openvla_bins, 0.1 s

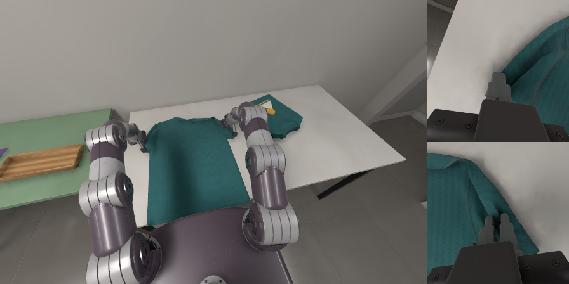R 79 -105 1014, -21 18 96, 91 -32 26, 12. L -434 1 930, -18 24 95, 91 -34 26, 0. Base. Camera 1562, 0 -61 -79

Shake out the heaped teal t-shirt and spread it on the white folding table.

130 127 128 128 128 128 18 128 128 128 128 128 128 1 128 128 128
